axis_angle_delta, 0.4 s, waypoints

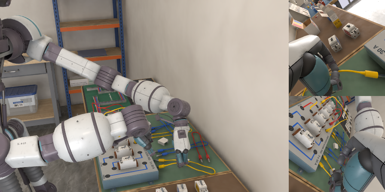R 756 -157 188, 37 25 -89, -43 90 7, 12, tips 24 36 133, 26 81 135, 8 55 93. L 854 -36 40, 2 -3 -100, -35 94 -4, 0, tips 25 -49 133, 28 -63 134, 9 -55 79. Base. Camera 1005 -1167 843, -24 89 -38, 97 24 -4

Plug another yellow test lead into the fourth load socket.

right position: 0.0 0.0 0.0; gripper: 1.1; thumb: 0.0 0.0 0.0; index: -0.1 0.0 0.0; middle: 0.0 0.0 0.0
left position: 0.0 0.7 8.5; rotation: 0.01 0.06 1.00 4.3; gripper: 0.0; thumb: 0.3 -2.2 -1.3; index: 0.5 1.9 -1.4; middle: 0.0 -0.1 0.0
base: 0.0 0.0 0.0
